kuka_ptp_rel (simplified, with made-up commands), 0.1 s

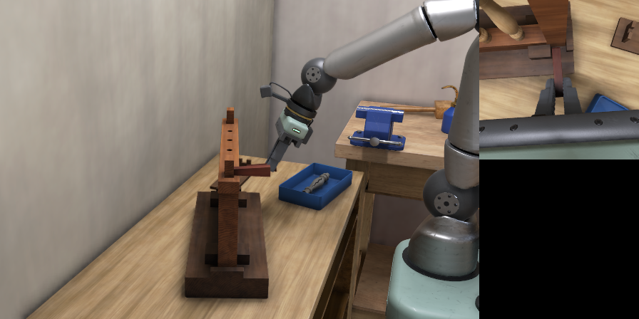R joints 12 -10 11 131 18 37 -33, 429 33 126, 40 14 -91, 34 -94 0, 11. Torso joints 247. Base. Camera 134 1178 568, 29 -89 -34, -95 -31 2

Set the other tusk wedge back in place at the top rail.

PTP_REL {A1 0.09, A2 -0.97, A3 -0.06, A4 -2.80, A5 -0.81, A6 3.68, A7 1.23}
GRIP(0.0)
